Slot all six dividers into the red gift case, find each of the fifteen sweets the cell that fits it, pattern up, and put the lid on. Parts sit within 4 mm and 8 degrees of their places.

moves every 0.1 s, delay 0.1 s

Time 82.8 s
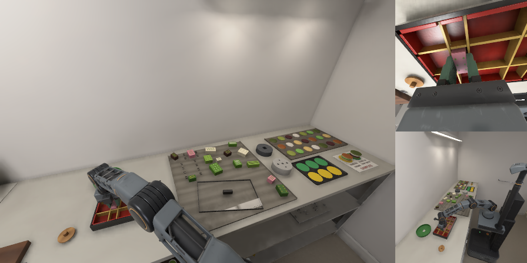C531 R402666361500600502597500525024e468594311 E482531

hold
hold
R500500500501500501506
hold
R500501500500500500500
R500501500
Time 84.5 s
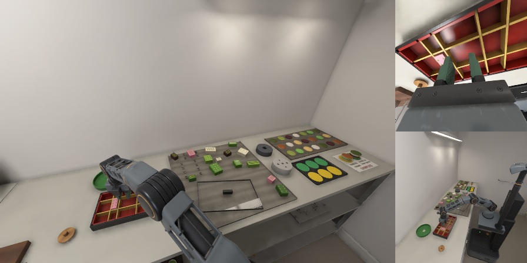C531 R416658367500600502600500498036e475583312 E482531

R559498528499541500504
R558498527500541500500
R558497527500541500504
R558497527500540500500
R558498528499540500504
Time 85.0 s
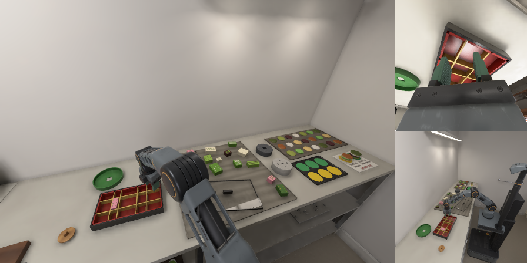C531 R447657380500600501572501431047e490572317 E482531

R558498527499541500500
R558497527500541500504
R558497527500541500500
R558498528500540500504
R558498528500540500500
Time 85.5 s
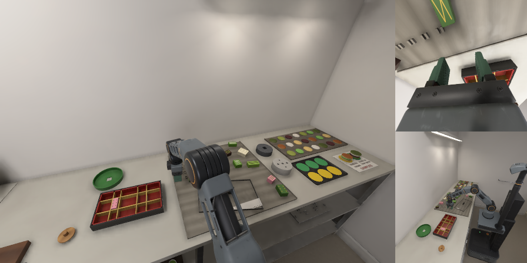C531 R477656394500600500507500400058e504569322 E482531

R558498528500541500504
R558497527500541500500
R558497527500541500503
R557497527500540500500
R556498526500539500503
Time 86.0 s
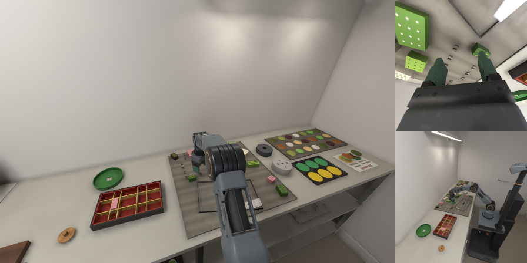C531 R508654407500600500438500421066e517571328 E482531

R549500523500533499500
R540502519500526499500
R526505513500516500500
R515508507500507500500
R505506503
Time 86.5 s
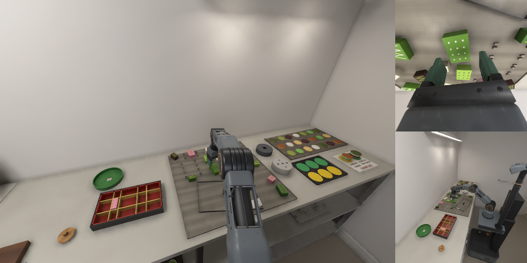C531 R529655416500600500409499458069e527579335 E482531

R501503501
R500500500501500500500
hold
hold
hold
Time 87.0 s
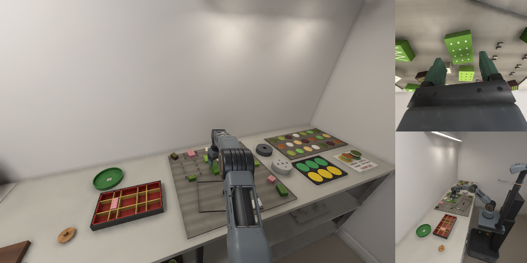C531 R530657416500600500409500458069e528580336 E482531

R500506500
R500513499
R501518499
R501518499500500500497
R501515499
R500511500500500500496
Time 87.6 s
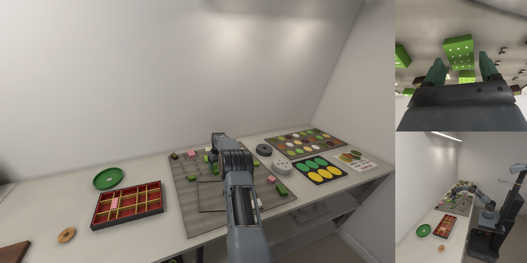C531 R530663416500600500409500458069e528582337 E482531

R500506500
R500502500500500500497
hold
R500500500500500500497
hold
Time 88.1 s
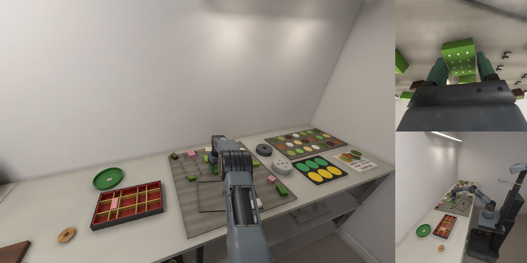C531 R530666416500600500409500458062e528583337 E482531

R500500500500500500497
hold
R500500500500500500497
hold
R500499500
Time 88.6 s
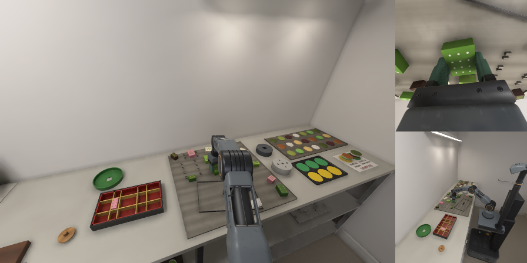C531 R530666416500600500409500458054e528583337 E482531

R500491500
R499482499500500500497
R493473496500499500496
R483471492500497500508
R466479484500490500500
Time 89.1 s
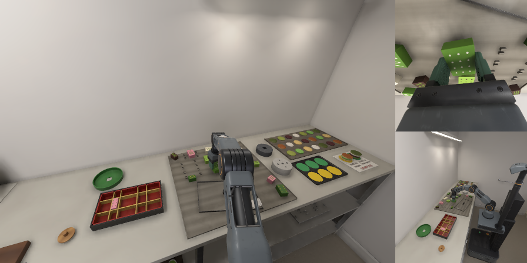C531 R529660415500600500409500458053e528580335 E482531

R451490476500483500500
R442498472500479500500
R439499471500478500500
R439500470499478500500
R439500470499478500500
